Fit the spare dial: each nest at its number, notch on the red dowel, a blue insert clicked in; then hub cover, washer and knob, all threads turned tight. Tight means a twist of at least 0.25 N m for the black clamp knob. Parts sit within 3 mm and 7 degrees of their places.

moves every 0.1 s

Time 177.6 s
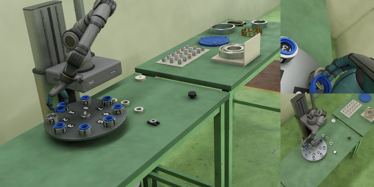C524 R397666608500600501406500466035t513515604i520563605m506563605e452580680

R470500493
hold
R495500499499501500500
R500500499
hold
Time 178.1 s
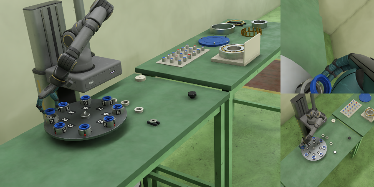C524 R389667607500600500404500473035t513515604i520563605m506563605e449581675

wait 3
R501500500
hold
hold
R501506502
R502512503
R501513503t499511499
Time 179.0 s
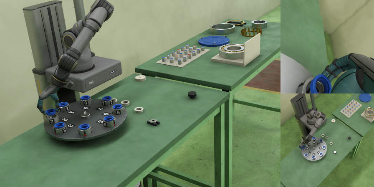C524 R390668607500600500404500472035t513515604i520563605m506563605e450582675

R501510502
R500506501
R500504500
R500503500
Rt502511498
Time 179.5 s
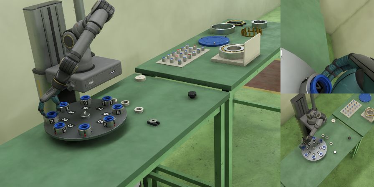C524 R390671607500600500404500473035t511515605i520563605m506563605e450583674

hold
hold
Rt501505500i500497500m500497500
R500502500t499500500i500499500m500499500
Rt499499500i500501500m500501500
R501501500t500499500i500502500m500502500
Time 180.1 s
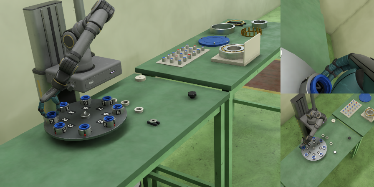C524 R390671608500600500404500473037t512514605i520563605m506563605e450583674

R501496499t500498500i500503500m500503500
R501491499t500497500i500503500m500504500
R501490499t500496500i500504500m500504500
Ri500502500
Rt501499500
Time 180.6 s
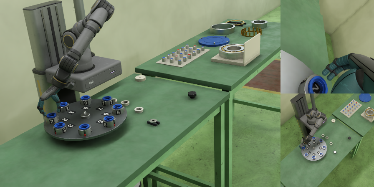C524 R390669607500600500404500473045t511510605i520568605m506568605e450582675

hold
R500500500i500501500
hold
Rt501506500i500494500m500495500
R499501499t500511500i500489500m500489500
Rt500504500i499498500m500499500
R499502499i500499500m500499500
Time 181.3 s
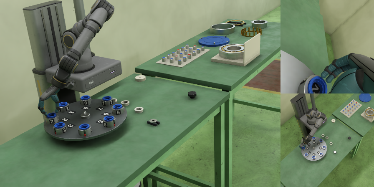C524 R390669607500600500404500473033t512517605i520562605m506563605e450582674

Rt500503500i500497500m500496500
R500502500i500497500m500497500
R500503500t501508498i499496499m499496499
R500505500t500503500i500498500m500497500
R500508500t500503499i500498500m500498500
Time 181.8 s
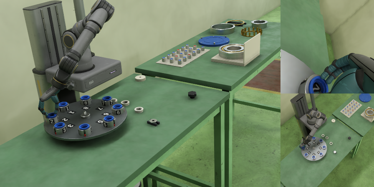C524 R390670607500600500404500473025t513521604i520558605m505559604e450583674

R501512500t500506499i500497500m500497500
R501516500t500508498
R501518500t501509498i499496499m500497499
R502519500t501510498m500496500
R502518500502500499500
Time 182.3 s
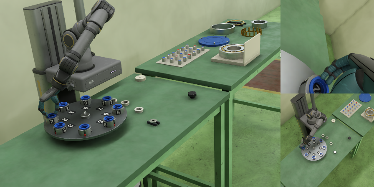C524 R390671607499600499404499473025t512520604i520558604m505557603e450583673

R502511500
R500501497500500500500
hold
hold
hold
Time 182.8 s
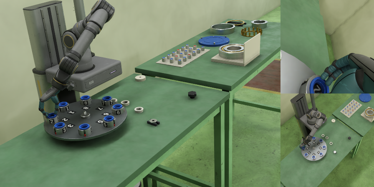C524 R390670607499600499404499473023t511521604i519558605m505554604e450583674

hold
Re497498498
R499502499e490491497
Re483485497
Re479482497
Re476482497
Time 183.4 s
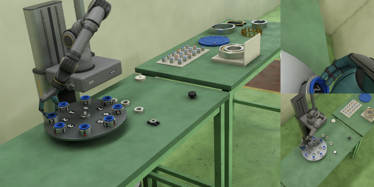C524 R390670607500600499404499473023t511521604i519558605m505554604e446579673

Rm500501500e476484497
R501497498501499500500t502503500i500502501m500506501
R504493498t501488502i501514502m500518503
R516492497502496500500t501476501i501522501m500526502
R531493498501492499500t500476500i500521499m500522500
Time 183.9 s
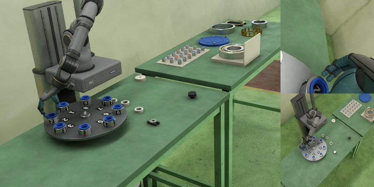C524 R391669606500600500404499471046t512512606i520570607m505570607e440574674

R550496500501487499500
R564498502500484500500
R573499506500482500500i500502500e516494528
R576500510500480500500
R576500515500480500500
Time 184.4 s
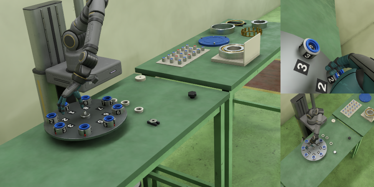C524 R416668608500600500413500451074t512496605i520583605m505583605e446571684

R575500520500479500500
R574500525500479500500
R572500530501479499500
R570500535501479499500
R567500539501479499500
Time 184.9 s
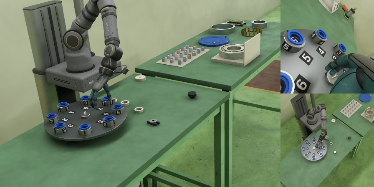C524 R446668619500600500431500428074t512496605i520583606m505583605e449569698

R564500544500479500500
R561500547500479500500
R558500552500478500500
R554500555500478500500
R549500559501478500500e487493528
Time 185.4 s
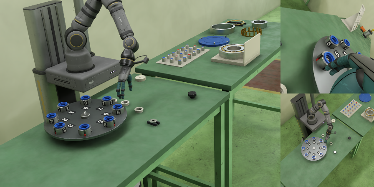C524 R471668640500600500456500410074t512496605i520583606m505583605e448567712

R545500562501478499500e485493525
R540501566501477499500e483493524
R536501569500477499500
R530502571500477500500
R525502573500477500500
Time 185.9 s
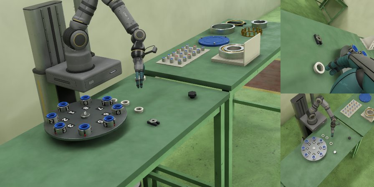C524 R487668668500600500487500401074t512496605i520583606m505583605e441565723

R519503574501476500500
R514504575501476500500
R507505576501476500500
R502506577501476500500
R496508576501475500500
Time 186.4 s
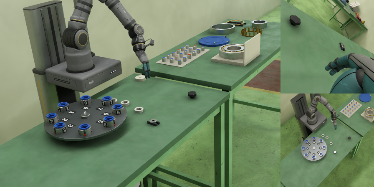C524 R492670699500600500521500402074t512496605i520583606m505583605e433563731

R490510575501475500500
R484514573500475500500
R480519569500476500500
R481523555500481500500
R485525537501486500500
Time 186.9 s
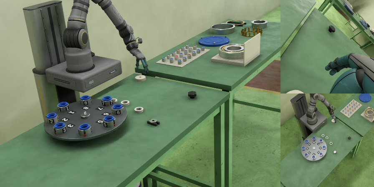C524 R485676729500600499553499415074t512496605i520583606m505583605e426565740

R491519519
R495511507e503505506
hold
hold
hold
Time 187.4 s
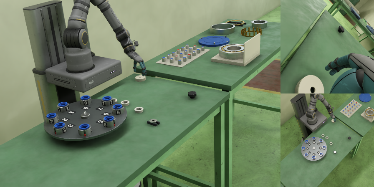C524 R483681734500600500558500419074t512496605i520583606m505583605e426567743

hold
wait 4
R500509499t500504500i500496500m500495500
R501518499e512512511
R501523499t500504500i500496500m500495500e515515513
R500521499t500503500i500496500m500495500e514514510
